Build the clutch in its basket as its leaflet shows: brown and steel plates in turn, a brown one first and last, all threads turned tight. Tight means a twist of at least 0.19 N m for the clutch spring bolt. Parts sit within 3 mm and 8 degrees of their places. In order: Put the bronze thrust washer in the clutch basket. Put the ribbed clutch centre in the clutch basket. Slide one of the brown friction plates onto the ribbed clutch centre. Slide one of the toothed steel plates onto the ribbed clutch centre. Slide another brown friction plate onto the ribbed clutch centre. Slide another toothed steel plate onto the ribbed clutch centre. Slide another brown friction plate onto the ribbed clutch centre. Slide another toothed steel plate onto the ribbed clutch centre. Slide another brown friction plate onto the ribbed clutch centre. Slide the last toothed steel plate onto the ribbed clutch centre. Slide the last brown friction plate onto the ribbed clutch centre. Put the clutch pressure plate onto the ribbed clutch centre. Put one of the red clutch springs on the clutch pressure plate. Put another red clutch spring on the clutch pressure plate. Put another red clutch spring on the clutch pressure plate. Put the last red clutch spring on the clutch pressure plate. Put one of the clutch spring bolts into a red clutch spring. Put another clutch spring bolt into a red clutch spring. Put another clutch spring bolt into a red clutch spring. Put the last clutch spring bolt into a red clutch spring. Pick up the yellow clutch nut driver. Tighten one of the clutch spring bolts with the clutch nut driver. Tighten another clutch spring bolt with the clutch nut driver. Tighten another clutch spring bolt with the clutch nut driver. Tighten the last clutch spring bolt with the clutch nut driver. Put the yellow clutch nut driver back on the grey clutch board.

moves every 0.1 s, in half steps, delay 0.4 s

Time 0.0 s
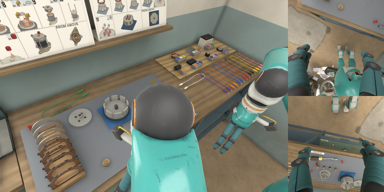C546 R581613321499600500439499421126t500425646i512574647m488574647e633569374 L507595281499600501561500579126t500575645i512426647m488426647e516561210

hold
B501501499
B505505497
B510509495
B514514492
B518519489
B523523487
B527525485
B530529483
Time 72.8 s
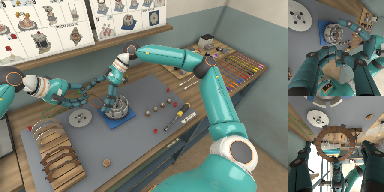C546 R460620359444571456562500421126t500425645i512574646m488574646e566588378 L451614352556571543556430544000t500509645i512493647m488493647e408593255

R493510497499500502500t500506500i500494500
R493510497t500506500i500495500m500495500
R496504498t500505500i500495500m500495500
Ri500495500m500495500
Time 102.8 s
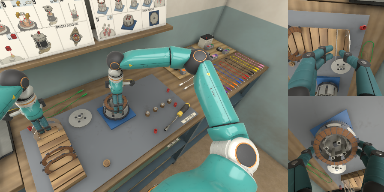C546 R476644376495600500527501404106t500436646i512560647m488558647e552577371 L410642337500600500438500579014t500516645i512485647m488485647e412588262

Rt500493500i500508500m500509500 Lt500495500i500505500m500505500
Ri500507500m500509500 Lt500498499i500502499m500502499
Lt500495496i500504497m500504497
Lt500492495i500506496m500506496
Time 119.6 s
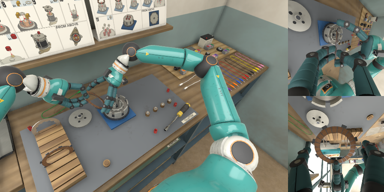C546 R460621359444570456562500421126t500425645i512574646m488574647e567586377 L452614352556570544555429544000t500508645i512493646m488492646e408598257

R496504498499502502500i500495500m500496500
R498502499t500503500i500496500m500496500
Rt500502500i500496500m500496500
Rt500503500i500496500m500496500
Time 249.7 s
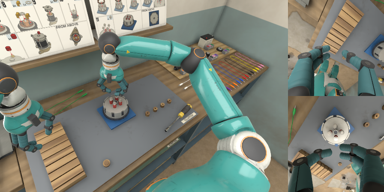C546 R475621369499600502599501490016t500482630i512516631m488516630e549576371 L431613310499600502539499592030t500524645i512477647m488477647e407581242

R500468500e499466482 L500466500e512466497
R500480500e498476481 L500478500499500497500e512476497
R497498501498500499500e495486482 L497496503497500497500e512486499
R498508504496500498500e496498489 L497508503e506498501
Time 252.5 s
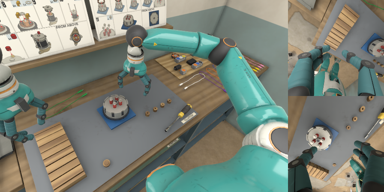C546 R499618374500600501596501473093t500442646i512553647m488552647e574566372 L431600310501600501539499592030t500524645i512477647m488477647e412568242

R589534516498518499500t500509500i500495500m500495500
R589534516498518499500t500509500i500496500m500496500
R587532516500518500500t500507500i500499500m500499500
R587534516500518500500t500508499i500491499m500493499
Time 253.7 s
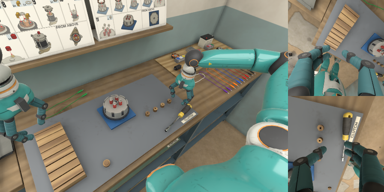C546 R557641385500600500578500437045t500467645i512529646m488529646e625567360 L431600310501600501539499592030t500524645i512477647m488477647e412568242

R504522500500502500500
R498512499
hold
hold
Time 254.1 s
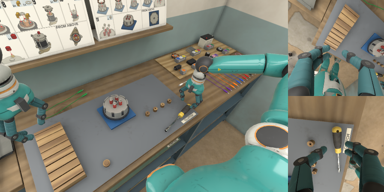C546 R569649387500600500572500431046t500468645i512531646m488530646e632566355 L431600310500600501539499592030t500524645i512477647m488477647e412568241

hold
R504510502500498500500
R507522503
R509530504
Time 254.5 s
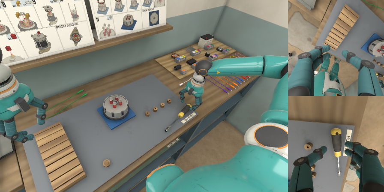C546 R570652387500600500571500430046t500468645i512531646m488530646e632567355 L431600310500600501539499592030t500524645i512477647m488477647e412568242

R507532503500498500500
R505534502e492506507 Le500500500
R502530501
R500522500
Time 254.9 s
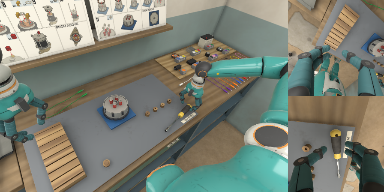C546 R571655388500600500572500430046t500468645i512531646m488530646e632567355 L431600310500600501539499592030t500524645i512477647m488477647e412568242

R501514498
R500506500
hold
hold
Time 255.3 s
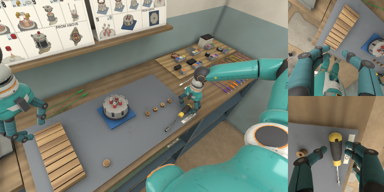C546 R572662388500600500573500431046t500468645i512531646m488530646e630569357 L431600310500600501539499592030t500524645i512477647m488477647e412568242

hold
Rt500505500i500495500m500496500
hold
Rm500496500
Rt500505500i500496500m500496500
Ri500496500m500496500
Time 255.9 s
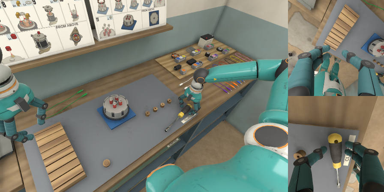C546 R572664388500600500572500431045t500468645i512531646m488530646e630570357 L431600310500600501539499592030t500524645i512477647m488477647e412568242

Rt500504500i500496500m500496500
Rt500504500i500496500m500496500
Rt500499500i500499500m500501500
Rt500503499i500498500m500499500
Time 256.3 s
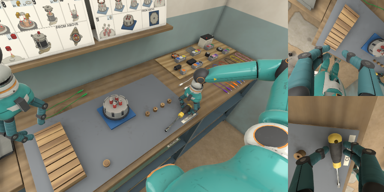C546 R572664388500600500573500431034t500474645i512525646m488525646e630570357 L431600310500600501539499592030t500524645i512477647m488477647e412568242

Rt500506498i500497499m500497499
R498488499
R495464496i500496499m500496499
R491438491
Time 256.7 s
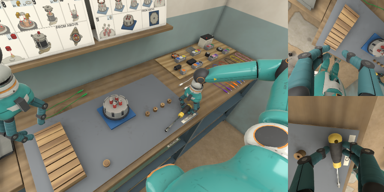C546 R572663388500600500572500431031t500475646i512523647m488524646e630570357 L431600310500600501539499592030t500524645i512477647m488477647e412568242

R486424487
R480418482 L500500500
R476420476
R471424472498500499500
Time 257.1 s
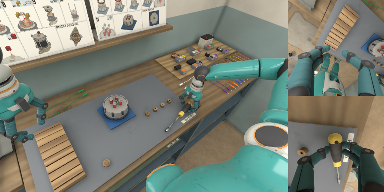C546 R571658388500600500572500431029t500477645i512523646m488523646e631568356 L431600310500600501539499592030t500524645i512477647m488477647e412568242

R467428465
R461434460
R454442455i500495499
R450452451
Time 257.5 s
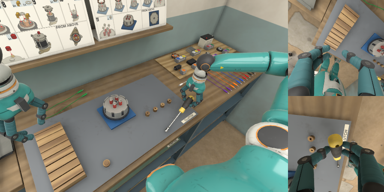C546 R567641383500600501572500431028t500477645i512523646m488522646e633564354 L431600310500600501539499592030t500524645i512477647m488477647e412568242

R446462445e463494523
R445472442
R440480438
R440490438
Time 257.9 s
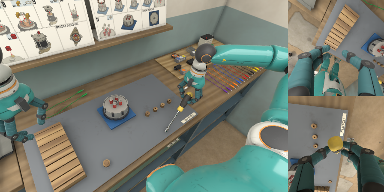C546 R558627374500600500572500431027t500478645i512523646m488520645e630562355 L431600310500600501539499592030t500524645i512477647m488477647e412568242

R439496437
R443500441
R452504452
R466500465
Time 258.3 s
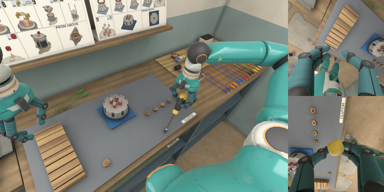C546 R546621361500600500572500431026t500479644i512523646m488520645e622561360 L431600310500600501539499592030t500524645i512477647m488477647e412568242

R481488483
R494480495
R498478499
R500484500
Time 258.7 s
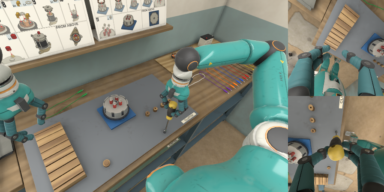C546 R534620349501600500573500431026t500478644i512523646m488520645e608562367 L430600310500600500539499592030t500524645i512477647m488477647e412568242

hold
hold
hold
R493478506500490500500t500506499i500492498m500497500
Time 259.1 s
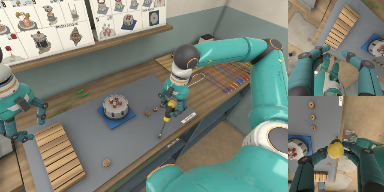C546 R533616348500600500572500431026t500478645i512523647m488520645e605561368 L431600310500600501539499592030t500524645i512477647m488477647e412568242

R482458511500474500500t500507498i500491497m500496499e482484501
R463454523500444500500t500508498i500490497m500496499e464486506
R445458534499418502500m500497499e449498512
R435462541499404502500e434506514
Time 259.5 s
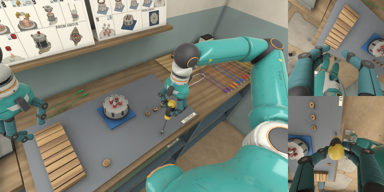C546 R533616348500600499573499432026t500479645i512523647m488520645e605561368 L431600310500600501539499592030t500524645i512477647m488477647e412568242

R432460544501398503500i500489497m500498500e433504511
R433462542501396503500e430504508
R433464542501396503500e432502504
R433462542501396503500
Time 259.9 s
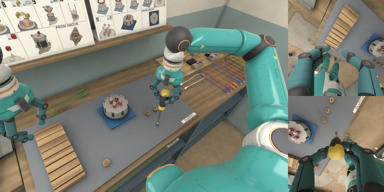C546 R524606353500600499596500472023t500480645i512523647m488516645e598559369 L431600310500600500539499592030t500524645i512477647m488477647e412568242

R432464544501396503500
R430462543501396503500
R433464542502396501500
R433470542503396503500
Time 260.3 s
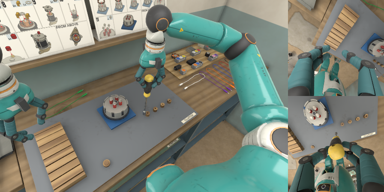C546 R509597363499600499588501547022t500480645i512523647m488514645e583560371 L431600310500600501539499592030t500524645i512477647m488477647e412568242

R432478544503398503500e427484476
R433486542501402503500e429474468
R435492541504408502500e429476463
R449500534504428502500e442484469
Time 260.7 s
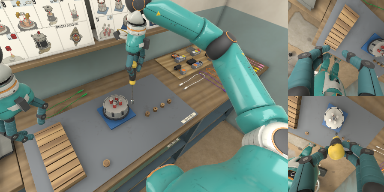C546 R494589372499600499530501595022t500480645i512523647m488514645e566560369 L431600310500600501539499592030t500524645i512477647m488477647e412568242

R469506521502456501500e466490478
R486506511501478503500e486492492
hold
hold
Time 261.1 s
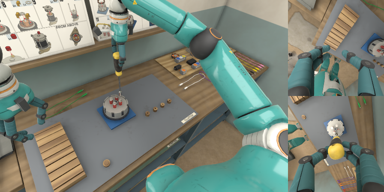C546 R480587380499600499461500592022t500480645i512523647m488514645e550555362 L431600310500600501539499592030t500524645i512477647m488477647e412568242

hold
hold
hold
hold
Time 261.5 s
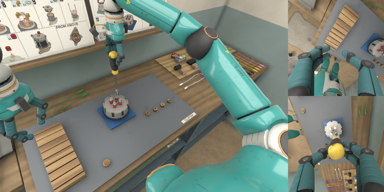C546 R477588382498600499448500586022t500480645i512523647m488514645e545554359 L431600310500600501539499592030t500524645i512477647m488477647e412568242

R500500500497502501500
R501504503494508504500
R500508504491512505500
R500508504
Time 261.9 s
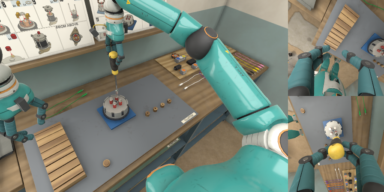C546 R477588383498600499448499586022t500480645i512523647m488514645e545554360 L431600310500600501539499592030t500524645i512477647m488477647e412568242

R500508500
R501506498
R500506500
R500506500
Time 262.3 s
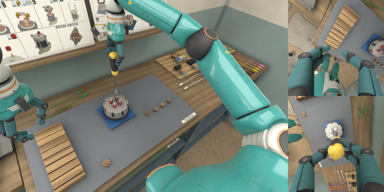C546 R477589383495600495453502588022t500480645i512523647m488514645e546555360 L431600310500600501539499592030t500524645i512477647m488477647e412568242

R500506500500504500500
R501506498500514500500i500488496
R501506498500528500500
R501506498500546500500
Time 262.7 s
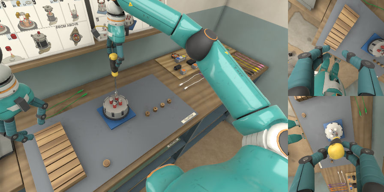C546 R477591383495600495453502588022t500480645i512523647m488514645e546556361 L431600310500600501539499592030t500524645i512477647m488477647e412568242

R501506498500556500500
R502506496500558500500
R502506496500558500500
R502506496500560500500
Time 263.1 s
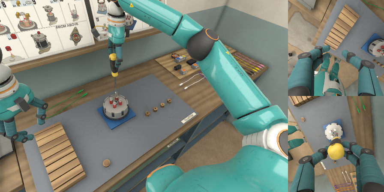C546 R477591383494600496467502594022t500480645i512522646m488514645e547556361 L431600310500600501539499592030t500524645i512477647m488477647e412568242

R499506497501560498500
R499506497501560498500
R499506497500558500500
R499504497500558500500
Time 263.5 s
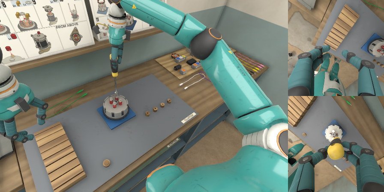C546 R477591382492600498510502600022t500480645i512522646m488514645e550556363 L431600310500600501539499592030t500524645i512477647m488477647e412568242

R499504497500560500500
R497506497500560500500
R496506498500558500500
R496504498499558497500
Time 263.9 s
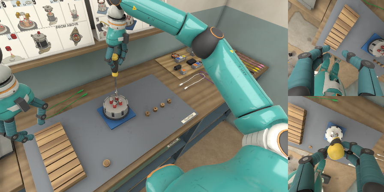C546 R477591381492600502551502586022t500480645i512522646m488514645e551555363 L431600310500600501539499592030t500524645i512477647m488477647e412568242

R496504498499558497500
R496506498500560500500
R496506498500560500500
R496504498500558500500
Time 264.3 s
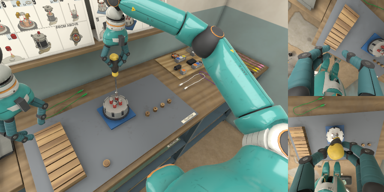C546 R476591381493600505582503557022t500480645i512522646m488514645e551554362 L431600310500600501539499592030t500524645i512477647m488477647e412568242

R495506498500558500500
R494506499501558498500
R496506500501560498500
R495506502500560500500
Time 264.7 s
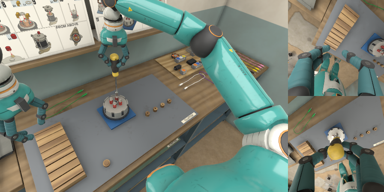C546 R476591380496600507599503516022t500480645i512522646m488514645e549553361 L431600310500600501539499592030t500524645i512477647m488477647e412568242

R497506503500558500500
R497506503500558500500
R496506500500558500500
R495506502500558500500
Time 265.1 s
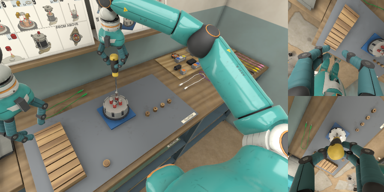C546 R475591380499600508596503473022t500480645i512522646m488514645e546552359 L431600310500600501539499592030t500524645i512477647m488477647e412568242

R496504505500560500500
R497504503500560500500
R498506504501558498500
R498504504501558498500
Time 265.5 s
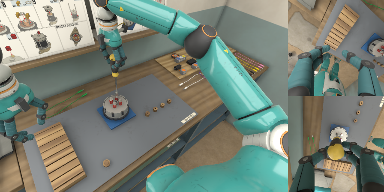C546 R474591380502600507577503436022t500480645i512522646m488514645e543552358 L431600310500600501539499592030t500524645i512477647m488477647e412568242

R497504503500560500500
R498506505500560500500
R499506506500558500500
R500504504500558500500
